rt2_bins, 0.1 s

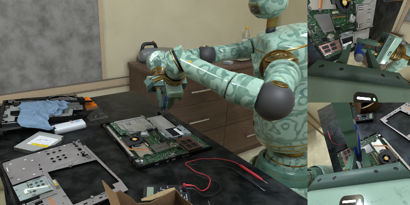R 504 279 148, -34 72 -61, 90 44 1, 17. L 489 305 184, 26 -56 -78, 34 -71 62, 46. Camera 288 1239 532, 24 -90 -36, -96 -26 1

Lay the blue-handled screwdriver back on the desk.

0 128 128 128 126 133 123 254 127 133 135 125 126 128 149
